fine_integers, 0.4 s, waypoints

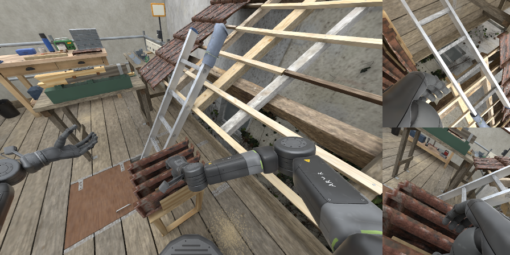R 396 96 838, 11 23 -97, 86 47 21, 49, tips 15 15 125, 21 79 125, 4 79 126, -12 79 121, -28 82 110. L 478 459 1024, 73 -54 42, -41 15 90, 68, tips 15 -6 124, 21 -88 126, 4 -89 125, -12 -89 122, -27 -90 109. Base. Head 0 40. Camera 89 6 1399, 74 0 -67, 0 -100 0
39598,9582,83826,-15546,-26749,-3994,4907,1537,1481,12451,2119,7904,12521,399,7871,12559,-1237,7946,12146,-2800,8154,10965,47813,45937,102411,10914,4630,9396,6759,1507,-575,12437,2098,-8815,12566,385,-8852,12533,-1243,-8878,12160,-2722,-9015,10884,0,0,0,-4,6991

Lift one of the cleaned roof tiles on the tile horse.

39583,9180,68120,-15512,-26830,-3912,4922,1542,1467,12451,2115,7909,12519,402,7876,12555,-1234,7926,12143,-2799,8170,10963,47805,45956,102477,10911,4624,9398,6801,1528,-582,12434,2095,-8830,12566,311,-8812,12534,-1246,-8836,12159,-2716,-9025,10920,4,1,0,0,6989
